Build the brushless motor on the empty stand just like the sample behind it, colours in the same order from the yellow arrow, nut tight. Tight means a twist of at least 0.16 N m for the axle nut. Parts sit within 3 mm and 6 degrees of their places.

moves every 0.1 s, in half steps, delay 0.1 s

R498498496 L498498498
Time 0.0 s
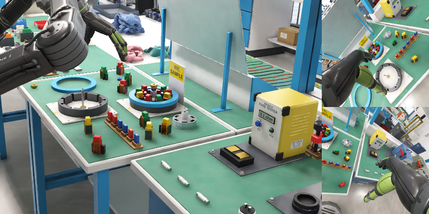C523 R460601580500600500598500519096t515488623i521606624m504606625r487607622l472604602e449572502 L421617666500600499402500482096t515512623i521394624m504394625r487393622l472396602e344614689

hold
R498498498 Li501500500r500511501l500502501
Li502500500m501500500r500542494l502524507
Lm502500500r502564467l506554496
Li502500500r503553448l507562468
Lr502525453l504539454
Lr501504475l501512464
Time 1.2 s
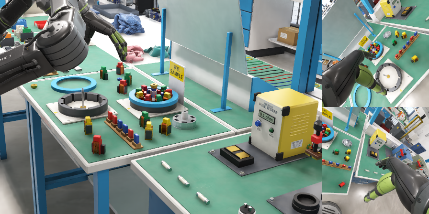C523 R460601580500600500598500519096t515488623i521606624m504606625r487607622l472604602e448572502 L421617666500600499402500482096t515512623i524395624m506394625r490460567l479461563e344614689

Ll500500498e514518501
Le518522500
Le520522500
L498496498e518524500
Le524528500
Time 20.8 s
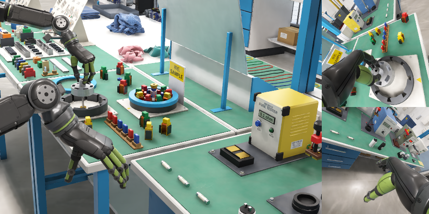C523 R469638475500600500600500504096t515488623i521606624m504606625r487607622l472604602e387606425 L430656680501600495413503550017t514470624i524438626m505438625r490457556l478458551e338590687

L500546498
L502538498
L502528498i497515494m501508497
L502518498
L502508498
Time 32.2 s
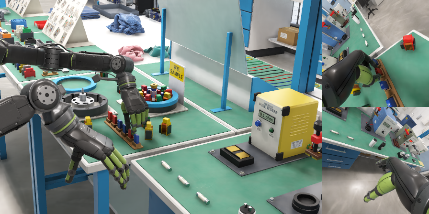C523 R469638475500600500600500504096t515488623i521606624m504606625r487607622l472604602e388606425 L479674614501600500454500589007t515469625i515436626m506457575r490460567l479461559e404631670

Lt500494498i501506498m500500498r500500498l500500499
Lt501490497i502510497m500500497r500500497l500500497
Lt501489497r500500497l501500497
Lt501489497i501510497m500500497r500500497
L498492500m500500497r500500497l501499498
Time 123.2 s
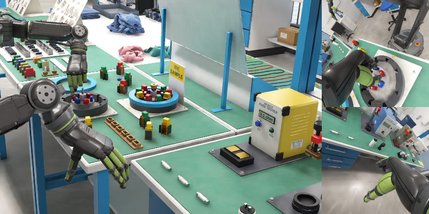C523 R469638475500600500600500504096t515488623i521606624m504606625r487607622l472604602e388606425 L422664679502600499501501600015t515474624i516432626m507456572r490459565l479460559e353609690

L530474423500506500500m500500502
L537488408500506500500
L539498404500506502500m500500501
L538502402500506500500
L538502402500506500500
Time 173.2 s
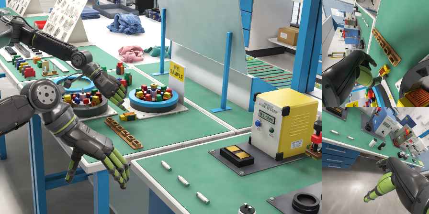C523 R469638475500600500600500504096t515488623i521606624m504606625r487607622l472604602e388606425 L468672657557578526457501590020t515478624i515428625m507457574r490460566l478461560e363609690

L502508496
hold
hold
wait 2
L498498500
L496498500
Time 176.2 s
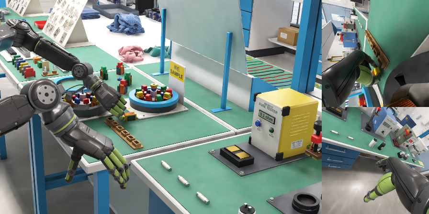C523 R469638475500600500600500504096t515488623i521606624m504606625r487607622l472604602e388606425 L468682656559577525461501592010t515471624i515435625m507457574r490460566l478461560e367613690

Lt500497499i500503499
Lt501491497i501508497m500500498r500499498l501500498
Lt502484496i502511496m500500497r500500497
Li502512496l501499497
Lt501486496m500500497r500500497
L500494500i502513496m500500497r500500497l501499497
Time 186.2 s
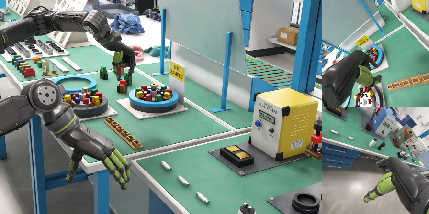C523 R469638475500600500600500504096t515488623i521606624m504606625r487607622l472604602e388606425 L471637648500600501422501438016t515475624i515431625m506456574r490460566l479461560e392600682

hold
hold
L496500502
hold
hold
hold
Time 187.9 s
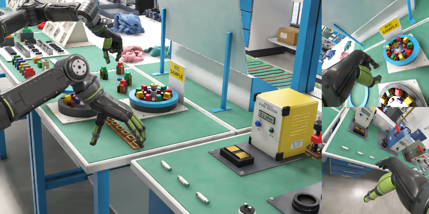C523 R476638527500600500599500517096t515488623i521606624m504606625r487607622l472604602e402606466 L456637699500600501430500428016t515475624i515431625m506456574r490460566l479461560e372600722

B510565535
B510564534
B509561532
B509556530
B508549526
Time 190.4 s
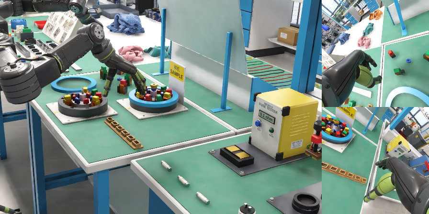C523 R473638610500600500593500537096t515488623i521606624m504606625r487607622l472604602e414606535 L433646781499600500448499415019t515477624i515430625m506456574r490460566l479461560e344604776

L575542543
L574544541500498498500
L568552537
L549544527
L528536515
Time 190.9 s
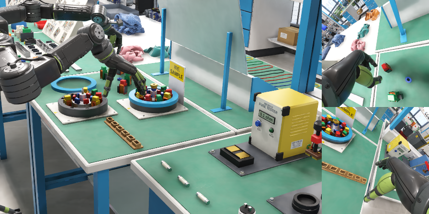C523 R473638610500600500593500537096t515488623i521606624m504606625r487607622l472604602e414606535 L453660792499600499449498414019t515477624i515430625m506456574r490460566l479461560e363608768

L509520509
hold
hold
L498498500
L498500500
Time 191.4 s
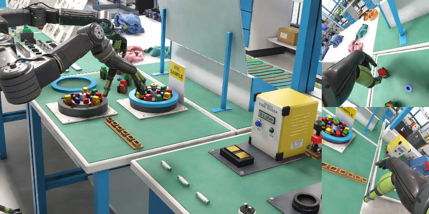C523 R473638610500600500593500537096t515488623i521606624m504606625r487607622l472604602e413606535 L457665794500600499448499414019t515477624i515430625m506456574r490460566l479461560e367611765

L498510502
L496518504502500498500
L496524504
L496524502
L498516500
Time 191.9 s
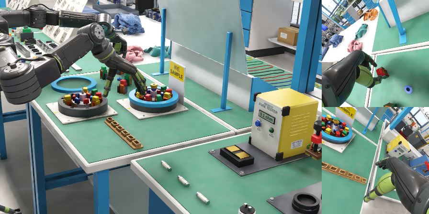C523 R473638610500600500593500537096t515488623i521606624m504606625r487607622l472604602e414606535 L458668794501600500449500414019t515477624i515430625m506456574r490460566l479461560e367613765

hold
hold
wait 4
L496496500
hold
hold
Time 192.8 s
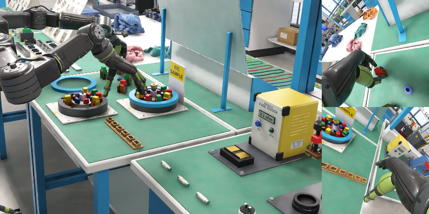C523 R473638610500600500593500537096t515488623i521606624m504606625r487607622l472604602e414606535 L458671794501600500449500414019t515477624i515430625m506456574r490460566l479461560e367614765

hold
Lt500496500i500504500
hold
Li500504500
Lt500497500i500504500
Lt500497500i500504500
Li500504500
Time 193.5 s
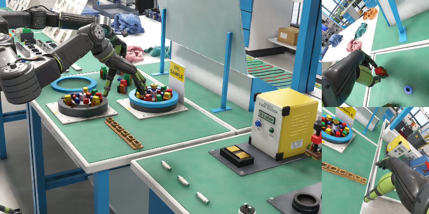C523 R473638610500600500593500537096t515488623i521606624m504606625r487607622l472604602e414606535 L457671794501600500449500414012t516473624i516434625m506456574r490460566l479461560e367614765

Lt499501500i500505500
Lt499500500i500501500
Lt500495499i500505498m500500499r500500499l500500499
Lt501489497i501508497m500500497r500500497l500500497
Lt501488497i501510497l501500497
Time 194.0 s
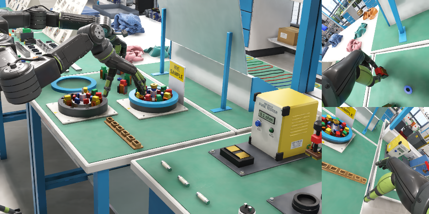C523 R473638610500600500593500537096t515488623i521606624m504606625r487607622l472604602e414606535 L457671795501600500449500414010t515471624i515438625m506456574r490460566l479461559e367614765

L498498500m500500497r500500497
Li502510497m500500497r500500497l501499497
Lm500500497
Lm500500497r500500497
Lm500500497r500500497l500500498
hold
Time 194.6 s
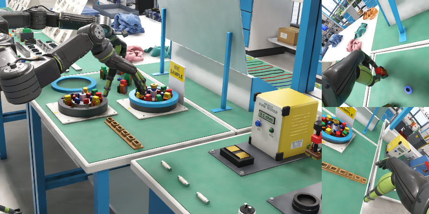C523 R473638610500600500593500537096t515488623i521606624m504606625r487607622l472604602e414606535 L458671795501600500449500414008t515470624i516438625m507456568r490460560l479460554e367614765

L498486496500502500500m500500497r500499497l500500498
L495464490500506500500
L489444473500518500500m500500497l500499499
L483440445500538500500
L478444424498552500500m500499498r500499499l500499499
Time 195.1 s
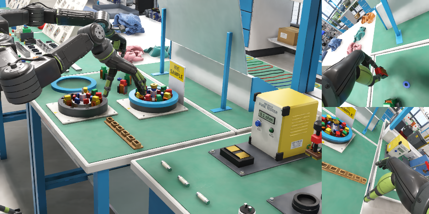C523 R473638610500600500593500537096t515488623i521606624m504606625r487607622l472604602e413606535 L456663790500600500440500420008t515470624i516438625m507456564r490459557l479460552e364612767

L475448412498558500500e448478527
L477456406500562500500e456484520
L476466404500564500500t502489497r499498499l500499499e462488518
L477476406498564500500
L474482404498564500500
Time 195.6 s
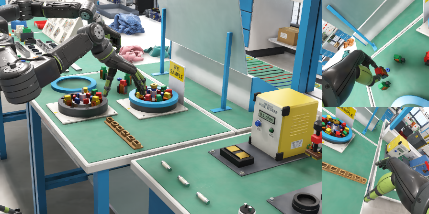C523 R473638610500600500593500537096t515488623i521606624m504606625r487607622l472604602e414606535 L449652766500600501407501464009t516470624i516438625m507455563r490458556l478458551e351607774

L476482404498564500500
L477484406498564500500
L476482404498564500500
L474484404498564500500
L476484404498564500500
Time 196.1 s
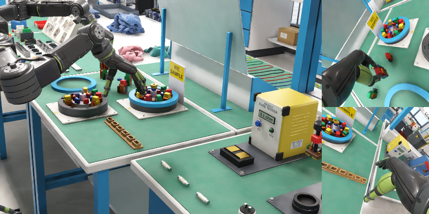C523 R473638610500600500593500537096t515488623i521606624m504606625r487607622l472604602e414606535 L443648741500600500402500522009t516470624i516438625m507455563r490457556l478458550e348607775

L476484404498564500500e523502492
L476484404498564500500e529498489
L476482404498564500500
L474484404498562500500
L475484406498562502500
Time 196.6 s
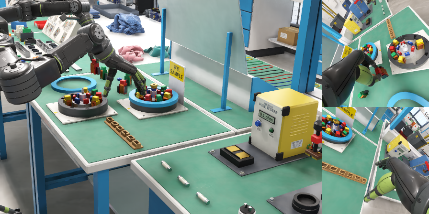C523 R473638610500600500593500537096t515488623i521606624m504606625r487607622l472604602e414606535 L436644715500600499432501573009t516470624i516438625m507455563r490457556l478458550e355608772

L475484406498562502500
L475484406498562500500
L475486406500562500500e564502455
L475490406500562500500e569498447
L477498408498562500500e565504443
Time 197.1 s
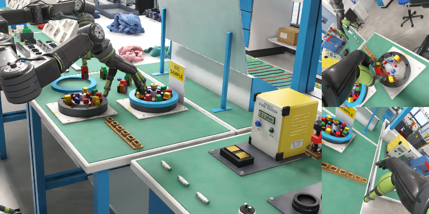C523 R473638610500600500593500537096t515488623i521606624m504606625r487607622l472604602e414606535 L429641690499600500484500599009t516470624i516438625m507455563r490457556l478458550e370610763

L475514408498562500500e566510435
L478532416498556500500
L479560434500544500500
L486564457500530498500
L492560481500514500500
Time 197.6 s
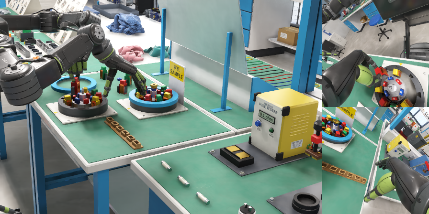C523 R473638610500600501593500537096t515488623i521606624m504606625r487607622l472604602e414607535 L423650668499600499533501594009t516470624i516438625m507455563r490457556l478458550e385614747

L496540496
L496516500
hold
L498496500
hold
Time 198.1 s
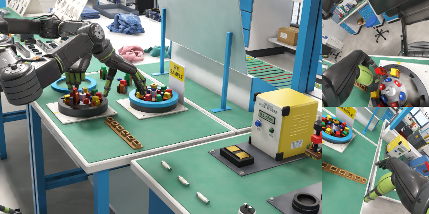C523 R473638610500600500593500537096t515488623i521606624m504606625r487607622l472604602e414607535 L423658667498600499536501593009t516470624i516438625m507455563r490457556l478458550e386620745

L498498498500502498500
L500498496498502496500
L500500496
L498502498
L498508498
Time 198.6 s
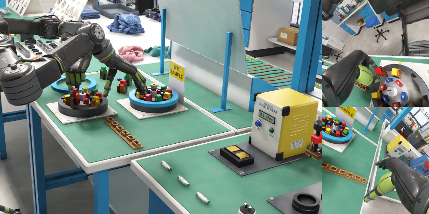C523 R473638610500600500593500537096t515488623i521606624m504606625r487607622l472604602e414607535 L423658666500600498537502593009t516470624i516438625m507455563r490457556l478458550e386620744

L498514500
L498520500
L496526502
L496528502e498510498
L498528500e498508498
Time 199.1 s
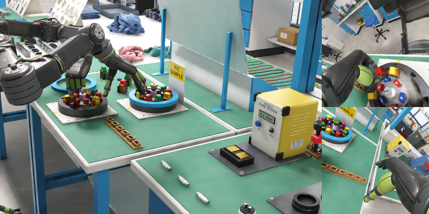C523 R473638610500600500593500537096t515488623i521606624m504606625r487607622l472604602e414607535 L423664666500600498537502593009t516470624i516438625m507455563r490457556l478458550e386623744

L498518500500500498500
L496508500
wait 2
L498498502t500495499i500505499
L498496502t501500500i500501500
L498490502t500502500i500498500
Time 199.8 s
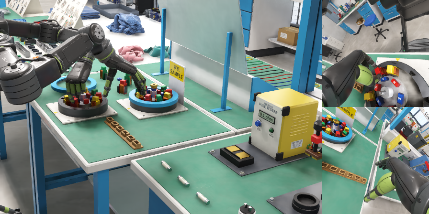C523 R473638610500600500593500537096t515488623i521606624m504606625r487607622l472604602e414606535 L423667666501600498537502593009t516470624i516438625m507455563r490457556l478458550e385625744

L498482502t500504500i500496500
L498464504
L503450508500496500500t500502500
L515442527500482500500t500501500i500498500m500501505r500501502l500501501
L527444550500468500500i500498500m500501506r500502506l501502505
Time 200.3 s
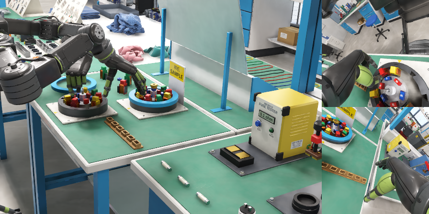C523 R473638610500600500593500537096t515488623i521606624m504606625r487607622l472604602e414606535 L424659667501600498534502594015t516474624i516433625m507455563r490457556l478458550e386621745

L539464568500458500500t499501500m500500506r500501505l501503505
L546486580500450500500m500500503r500501503l501502506e468480541
L549502586500446500500m500500502r501502504l500500503
L551508585502446500500i499500500m500500502l500500503
L551510585502444500500r500501503
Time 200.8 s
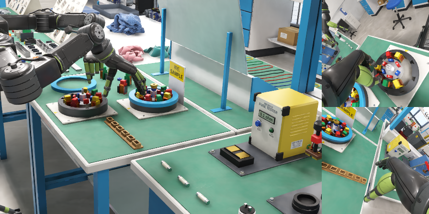C523 R473638610500600500593500537096t515488623i521606624m504606625r487607622l472604602e414606535 L437654687501600499491501600016t515475624i516431625m507456570r490460563l478461557e378616755

L551510585500446500500m499500502r500500502
L549510586500446500500m499500502l501500501
L549510586502446500500r500499501e481492516
L549510586502446500500m500500502e489488511
L551510585500446498500e491490509
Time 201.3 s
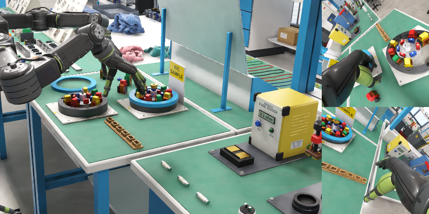C523 R473638610500600500593500537096t515488623i521606624m504606625r487607622l472604602e414606535 L452657709500600500444500583017t515475624i515431626m506456572r490460565l479461559e372616761

L549512584500446498500
L544514578502450500500m500500501
L532520557502464500500
L519526534500478500500
L508520515500490500500
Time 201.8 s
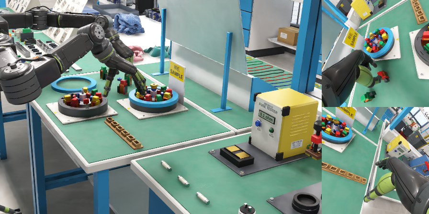C523 R473638610500600500593500537096t515488623i521606624m504606625r487607622l472604602e414606535 L464662728500600499415500552016t515475624i515431626m506456574r490460566l479461559e371615762

hold
L498498500502500498500
hold
hold
L496508502t500501501i500499500
